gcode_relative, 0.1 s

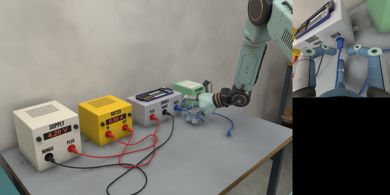R 584 -207 44, 85 23 -47, -29 -54 -79, 29, tips 0 -22 132, 19 11 133, -21 12 133. Base. Camera -104 636 514, 69 -62 -36, -67 -74 0

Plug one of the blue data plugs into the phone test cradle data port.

G91 G1 X-2.4 Y-0.5 Z0.9 A-5.3 B0.1 C5.9 S27.7
M100 (middle) 1.2 -0.8 -0.1
